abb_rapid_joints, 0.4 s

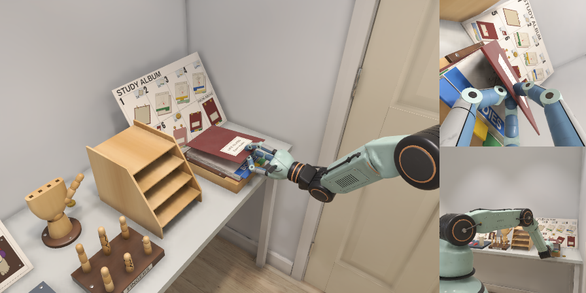R joints 17 74 63 -31 -60 77, 793 -149 858, 99 16 0, 14 -83 53, 0, tips 0 -8 144, 8 4 146, -6 1 145. Torso joints 264. Base. Camera 257 502 1482, 58 -57 -59, -69 -72 1
MoveAbsJ [17.4,74.2,62.9,-30.9,-60.4,76.9], vmax, fine, tool0;
g_MoveTo 0.0;
Set_thumb [0.0,-7.8,144.0];
Set_index [8.0,3.7,145.8];
Set_middle [-5.9,0.7,145.1];
Set_torso [264.0];
Set_base [0.0,0.0,0.0];

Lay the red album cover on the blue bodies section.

MoveAbsJ [17.4,74.4,63.0,-30.8,-60.6,77.1], vmax, fine, tool0;
g_MoveTo 23.4;
Set_thumb [0.0,10.8,132.1];
Set_index [-20.1,-11.4,122.5];
Set_middle [21.4,-12.1,122.0];
Set_base [0.2,0.0,0.0];
